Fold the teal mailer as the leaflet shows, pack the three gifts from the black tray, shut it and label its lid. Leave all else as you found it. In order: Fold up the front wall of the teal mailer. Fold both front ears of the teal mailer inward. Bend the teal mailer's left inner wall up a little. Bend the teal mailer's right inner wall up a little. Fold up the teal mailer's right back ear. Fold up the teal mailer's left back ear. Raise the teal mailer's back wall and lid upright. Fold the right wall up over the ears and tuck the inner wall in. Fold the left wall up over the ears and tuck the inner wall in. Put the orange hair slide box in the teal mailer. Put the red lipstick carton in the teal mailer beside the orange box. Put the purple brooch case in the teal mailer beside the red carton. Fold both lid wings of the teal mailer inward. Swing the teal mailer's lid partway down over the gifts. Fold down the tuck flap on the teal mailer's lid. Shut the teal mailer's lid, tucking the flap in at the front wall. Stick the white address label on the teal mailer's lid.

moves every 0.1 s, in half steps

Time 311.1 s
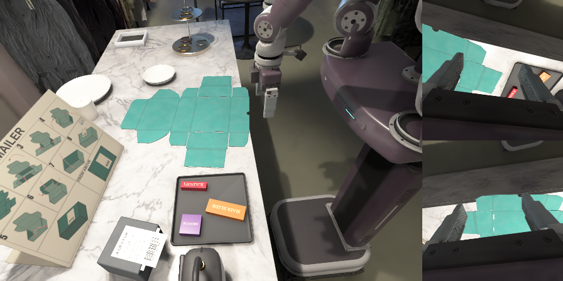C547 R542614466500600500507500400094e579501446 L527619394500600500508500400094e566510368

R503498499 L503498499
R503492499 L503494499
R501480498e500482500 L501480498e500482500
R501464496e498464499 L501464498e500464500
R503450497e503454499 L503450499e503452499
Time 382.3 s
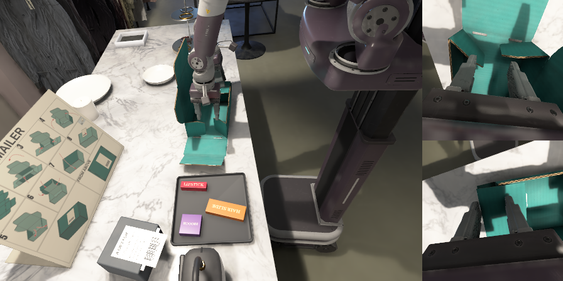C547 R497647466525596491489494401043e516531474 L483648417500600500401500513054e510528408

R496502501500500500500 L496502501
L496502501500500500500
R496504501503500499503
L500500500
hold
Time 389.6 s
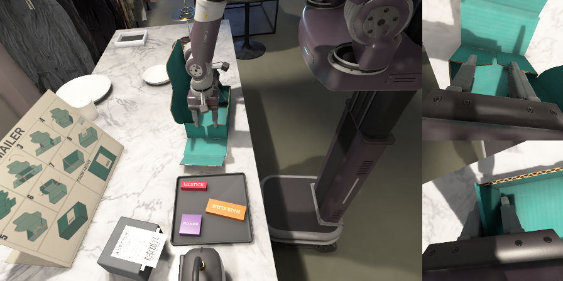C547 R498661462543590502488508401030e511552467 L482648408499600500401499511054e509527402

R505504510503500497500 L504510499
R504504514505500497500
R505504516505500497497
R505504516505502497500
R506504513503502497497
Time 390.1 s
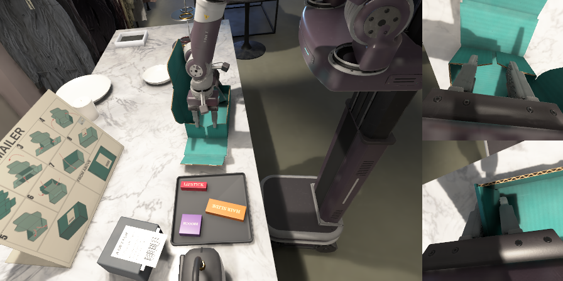C547 R498661463543590505488511401026e511552467 L482648408499600501401499511050e509527401

hold
R506504508501500496497
hold
R506502508501502498497
hold
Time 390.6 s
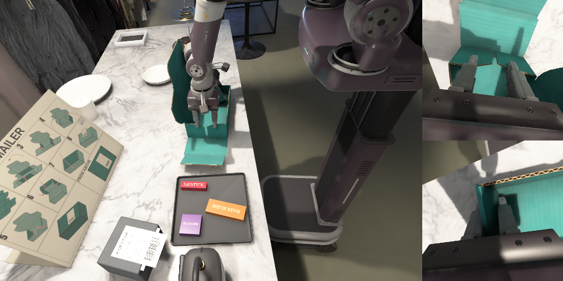C547 R498661463543590505488511401023e511552467 L482648408499600501401499511050e509527401

R506502508501502496497
R504502506501502496497
R505502504501500496497
R505508504501500496497
R504516506501502496497
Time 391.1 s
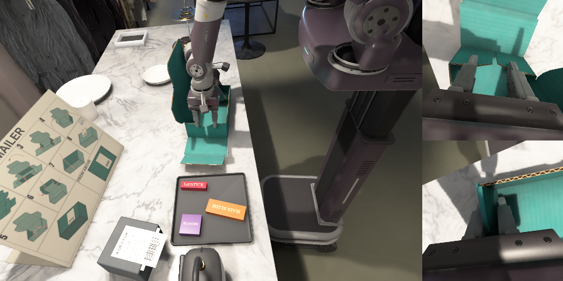C547 R498662464543590505489511401021e511552467 L482648408499600501401499511051e509527401

R504524506
R504532506
R506532506
R509528505 L504510501
hold
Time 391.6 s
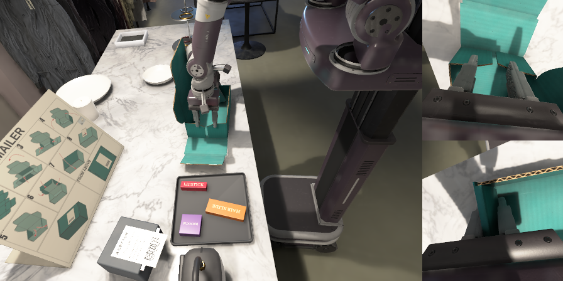C547 R497663464539592506489511401021e511553467 L482648408499600501401498511050e509527401

hold
R511526504499504485495
R511528504499504485504
hold
R513526504499506485506
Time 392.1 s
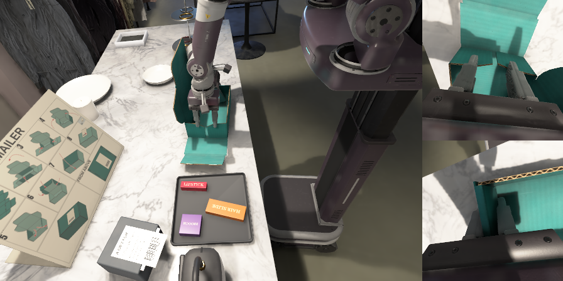C547 R497664464538592506490510401020e511553467 L482648408498600501401498511050e509527401

R512520502497506484500
R513510500493506483513
R511502497490506484500
R511496497490504486500
R509498499
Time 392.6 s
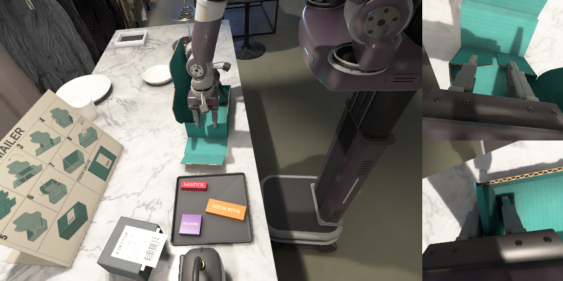C547 R498662463540591500489505401033e511551468 L482648408499600501401499511050e509527401

hold
hold
hold
R504504506502502494488
R506502508506502494477
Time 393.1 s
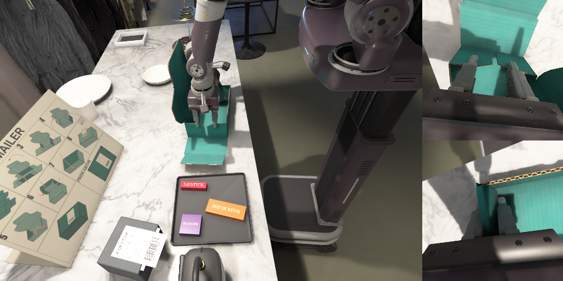C547 R498662464541591501489506401016e511552469 L482648408499600501401499511050e509527401

R505502510509502492500
R504502508511502493500
R504502508508502494492
R504502506506500494492
R506502506
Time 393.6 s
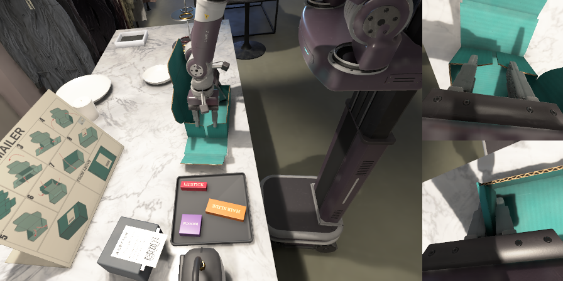C547 R497662464542591502488508401016e511552468 L482648408499600501401499511050e509527401

hold
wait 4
R506508506506502494504
R508514507
R508522507
R508528509
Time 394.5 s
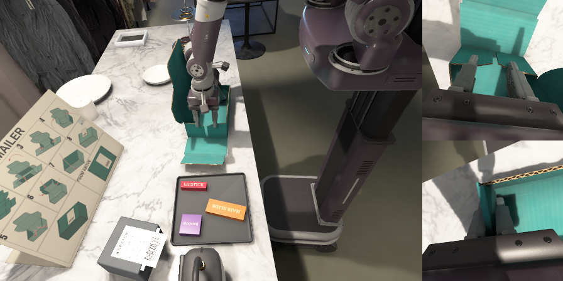C547 R497662464542591503488509401016e510553468 L482648408498600501401498511050e509527402

R508534509
R510536509507500492504
R510534509
hold
R512528508504502487500
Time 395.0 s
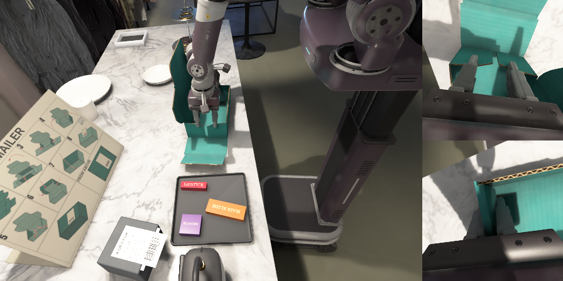C547 R497664464539592504488509401017e511553468 L482648408498600501401498511049e509527402

hold
hold
R514526509503502484510
R514526509503502484503
hold
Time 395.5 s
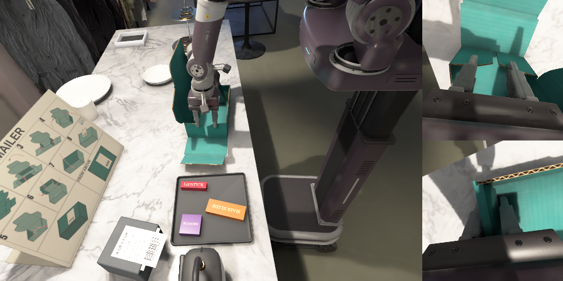C547 R497664465537593504488509401020e511553468 L482648408499600501401499511050e509527401

R515524505502502482500
R514526502
hold
R516524503500502481506
R515514501496500480500
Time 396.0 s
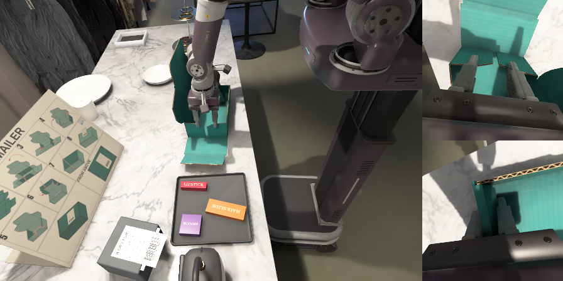C547 R496664465536593505487510401026e511553467 L482648408499600501401499511050e509527401

R515506499492500480504
R514498496489500482500
R512494496490500484500
R511496497
R509498499
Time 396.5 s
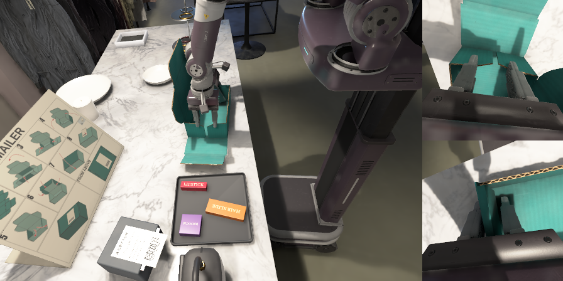C547 R497663464541591499488505401030e511552469 L482648408499600500401499511050e509527401

hold
hold
hold
R504504501499500497470
hold
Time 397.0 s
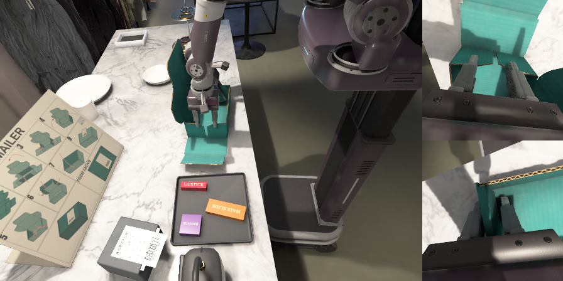C547 R498662464543590499488504401028e510553469 L482648408499600501401499511050e509527401

hold
R504504499
L503500499
L504484499
L503474497500490500496
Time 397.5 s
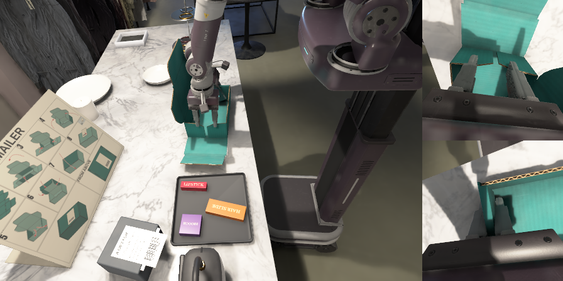C547 R498662464542591497488503401014e511552470 L482647408499600500401499511051e509526401

L501474490500474500500
L502484482500454500491
L501492477500438500500
R506504508 L500494475500430500491
R510504522 L499492472500426500500
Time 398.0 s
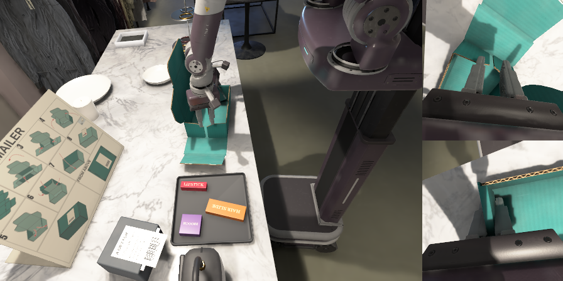C547 R498662464542591497488502401014e510552470 L482643403499600500405499468028e510522398

R513504536 L501494473500424500491
R514504540 L502494473500424500500
R513504542 L502492473500424500491
R514504540 L501492473500424500500
R513504532 L500494475500426500497
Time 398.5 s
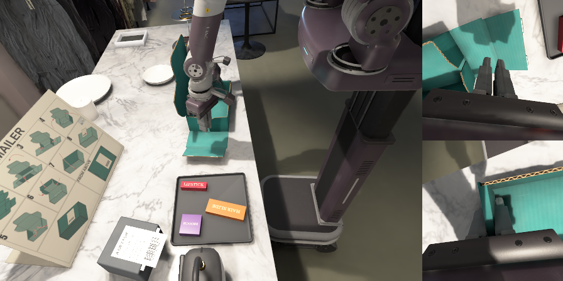C547 R499662473542591498488503401014e510550476 L482641396499600500448500415010e511520393

R510504516 L501494477498434499500
L502494482498446499495
R507504504 L501496485500462500500
L503498492500478500500
hold
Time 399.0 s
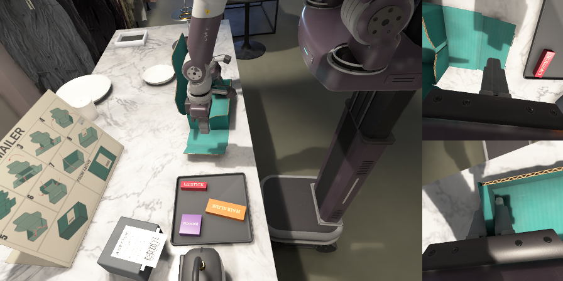C547 R500662474542591497488502401014e510550477 L482641391500600499488499401000e511520390

L501498503500498500500
hold
hold
L509508480
L516518457
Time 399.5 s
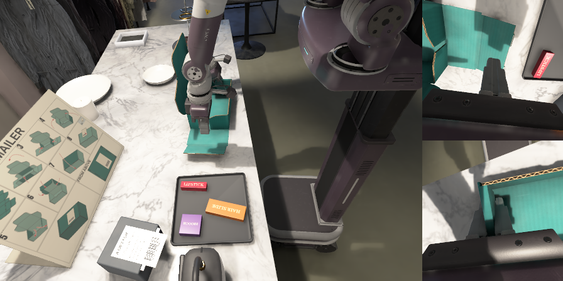C547 R500662474542591497488502401014e510550477 L482641390500600499489499401000e511520389

L523532432
L528548421
L524564434502500501500
L519574462507500498500
L513570492518500497500
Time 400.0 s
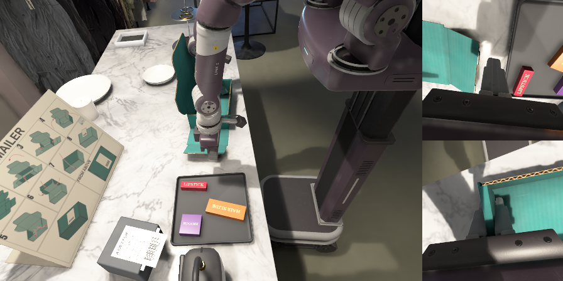C547 R500662474542591497488502401014e510550477 L487655374501600502489502401000e507531376

L508558513530500497500
L504536527536500499500
L503516535536500499500
L505504548537500497500
L506498559535500497500
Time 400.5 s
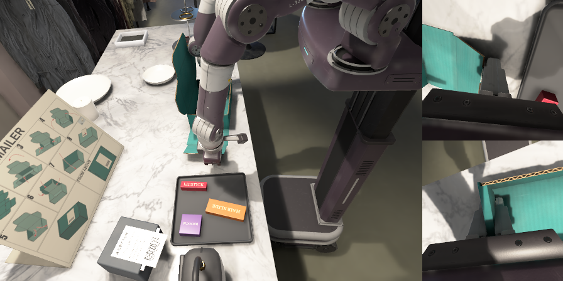C547 R500662475542591497488502401014e510550477 L489664381504595531490531406000e509544368

L507492561528500499500
L512494567520500496500
L513492568513502494500
L515490564509504492510
L513486555507504492509
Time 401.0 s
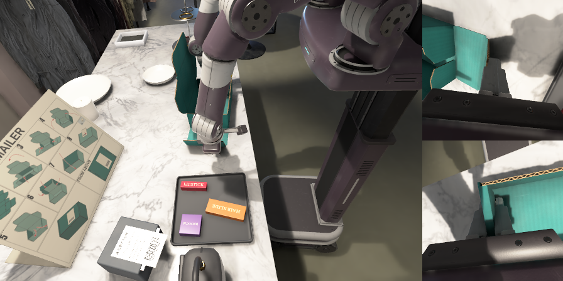C547 R500662475542591496487502401013e510551478 L489657391505589546490547412007e510541370

L512480546510504489528
L512474542515506486500
L506470525517506487500
L504480512511504491500
hold
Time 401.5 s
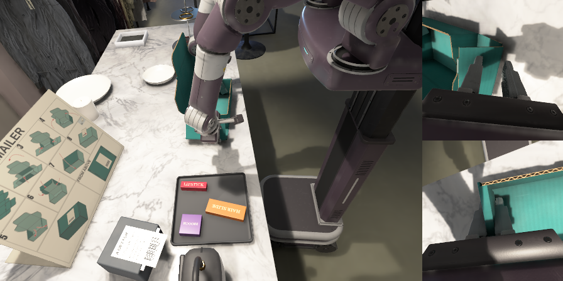C547 R500662475542591497487502401014e510550478 L491651399515583554491556418035e508540372

hold
L502500501502500501500
hold
hold
L502498501
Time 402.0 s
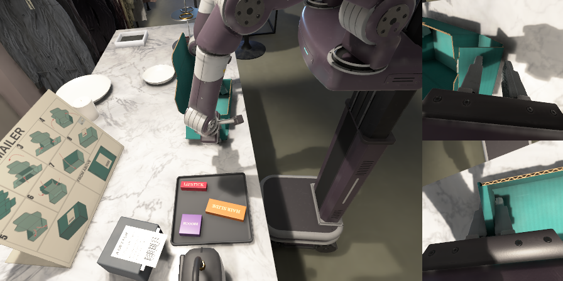C547 R500662475542591497487502401014e510550477 L491651399515582555491557418035e508540372

hold
hold
hold
L500506506505502497512
L500510513512502496526
L497514516514502496500
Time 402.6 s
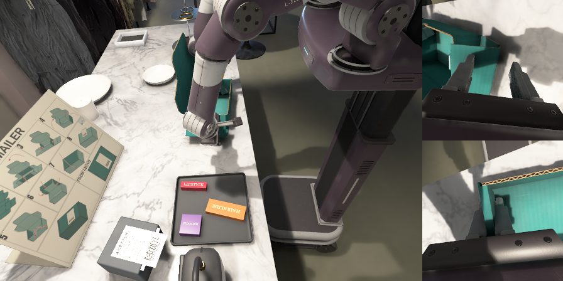C547 R500662475542591497487502401014e510550477 L491653401517579559492561421061e508543371

L497514516514502496503
L500516519514502496500
L503516522511502497500
L504516527507502498500
L504514527505502497500
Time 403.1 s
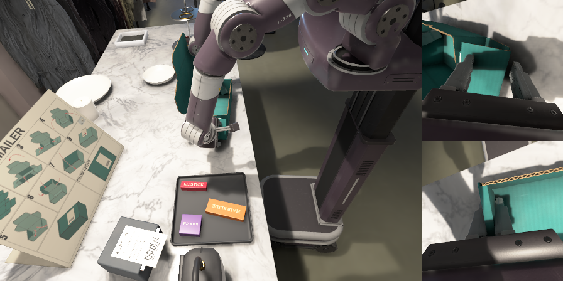C547 R500662475542591497487502401014e510550477 L491657406521572566492569428063e506552372

L503502522505500497500
L503490516
L503482509
L503480509
L503480511
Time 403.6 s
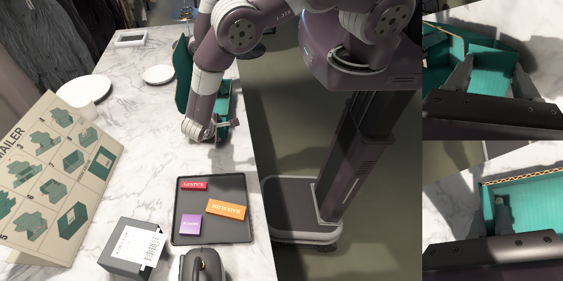C547 R500662475542591497487502401014e510550477 L491655409521571568493570429064e506551374

L503480511500500500497
L503480511497500501500
L502480513496502501495
L502480520494502498500
L503480524492502497500
